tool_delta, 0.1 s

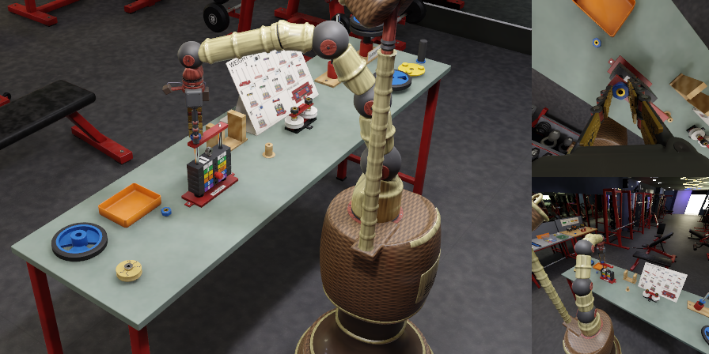R -213 1211 1988, 0 100 0, -10 0 99, 31. Base. Camera 1463, 1 57 82, 100 -1 0

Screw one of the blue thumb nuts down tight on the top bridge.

R500500501500500502495 B500500500
